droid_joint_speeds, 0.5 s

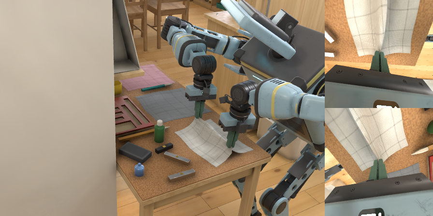R joints 146 35 -101 123 -79 78 9, 431 -106 55, 6 6 -100, 97 -23 4, 2. L joints 151 34 -107 120 -76 73 -22, 447 108 57, 5 -7 -100, -97 23 -6, 2. Torso joints 251. Base. Camera 1223 871 796, -47 -73 -50, -86 51 4

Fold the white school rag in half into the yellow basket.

[0.19, 0.01, 0.10, 0.03, 0.09, 0.09, 0.02, 1.00, 0.04, 0.05, 0.26, 0.03, 0.00, 0.20, 0.07, 1.00, 0.000, 0.000, 0.000, 0.000]
